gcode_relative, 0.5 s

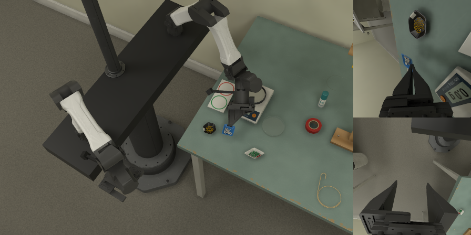R 294 -410 208, 2 -4 -100, -2 100 -4, 75. L 483 58 54, 38 -65 -66, -18 65 -74, 1. Camera 876 -661 1657, -33 35 -88, 83 56 -9

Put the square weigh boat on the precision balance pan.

T2 G91 G1 X2.5 Y85.1 Z41.6 A-1.1 B0.1 C0.2 S0.0
